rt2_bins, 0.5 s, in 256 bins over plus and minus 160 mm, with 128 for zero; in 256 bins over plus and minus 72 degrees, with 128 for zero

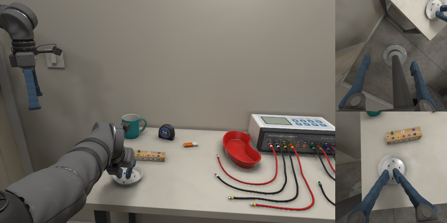R 553 -284 857, 42 37 -83, 66 -75 -1, 12. L 416 11 1074, 0 0 -100, -35 -94 0, 124. Camera 202 -815 1347, 67 64 -39, 70 -72 2

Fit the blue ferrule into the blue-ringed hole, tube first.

0 136 140 127 114 155 99 230 128 128 128 128 128 128 0
